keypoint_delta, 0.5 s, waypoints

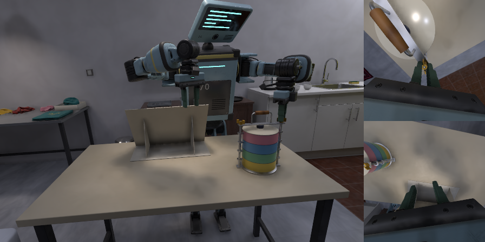R 29 157 767, 1 100 1, -90 1 -44, 42. L 413 241 778, 0 100 0, 69 0 72, 13. Base. Camera 1287, -1 29 96, 100 5 0

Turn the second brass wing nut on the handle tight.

R500500500 L500500500493500489507500511 B500500500
